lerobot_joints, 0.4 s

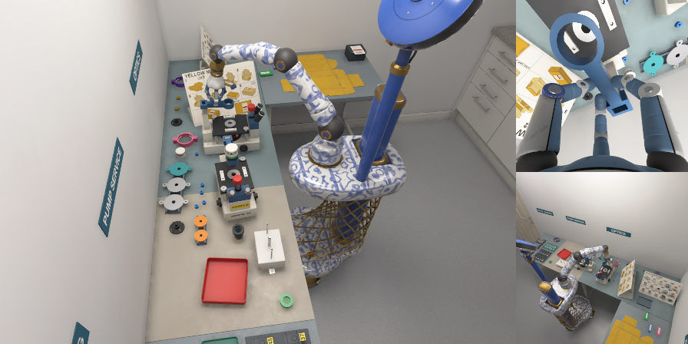R joints 40 38 4 68 2 67 -67, 538 -338 1093, 14 -1 -99, 86 50 12, 23, tips 0 -19 145, 21 11 147, -15 6 145. Torso joints 591. Base. Camera 524 1031 2093, -10 -66 -75, -99 14 0
{"j1.pos": 39.5, "j2.pos": 37.7, "j3.pos": 3.9, "j4.pos": 68.2, "j5.pos": 2.3, "j6.pos": 67.4, "j7.pos": -67.5, "grip.pos": 16, "thumb_x.pos": 0.0, "thumb_y.pos": -19.0, "thumb_z.pos": 145.3, "index_x.pos": 21.0, "index_y.pos": 11.2, "index_z.pos": 147.2, "middle_x.pos": -15.1, "middle_y.pos": 5.7, "middle_z.pos": 144.7, "t1.pos": 591.4, "forward.pos": 0.0, "left.pos": 0.0, "turn_left.pos": 0.0}

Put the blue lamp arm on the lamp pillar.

{"j1.pos": 39.5, "j2.pos": 38.2, "j3.pos": 3.9, "j4.pos": 68.6, "j5.pos": 2.2, "j6.pos": 66.7, "j7.pos": -67.4, "grip.pos": 7, "thumb_x.pos": 0.0, "thumb_y.pos": -20.2, "thumb_z.pos": 145.5, "index_x.pos": 14.5, "index_y.pos": 8.3, "index_z.pos": 144.3, "middle_x.pos": -13.7, "middle_y.pos": 9.3, "middle_z.pos": 144.9, "t1.pos": 591.5, "forward.pos": -0.1, "left.pos": 0.0, "turn_left.pos": 0.0}
